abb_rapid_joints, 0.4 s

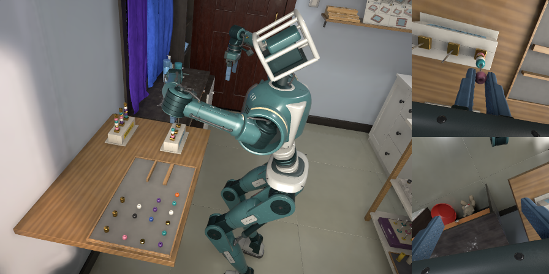R joints 123 72 -87 125 -60 112 -121, 302 -291 300, 0 0 -100, 0 100 0, 110. L joints 109 22 -106 94 108 -82 78, 458 62 169, 0 1 -100, -19 98 1, 15. Torso joints 329. Base. Camera -13 1121 883, 23 -79 -57, -94 -34 10
T_ROB_R: MoveAbsJ [122.9,72.1,-86.6,124.7,-60.1,111.7,-121.2], vmax, fine, tool0;
T_ROB_R: g_MoveTo 110.0;
T_ROB_L: MoveAbsJ [109.4,22.3,-105.6,93.9,107.7,-81.6,78.4], vmax, fine, tool0;
T_ROB_L: g_MoveTo 15.4;
Set_torso [329.4];
Set_base [0.0,0.0,0.0];

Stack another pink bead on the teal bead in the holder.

T_ROB_L: MoveAbsJ [107.5,22.3,-106.5,94.4,105.7,-79.9,78.9], vmax, fine, tool0;
T_ROB_L: g_MoveTo 12.4;
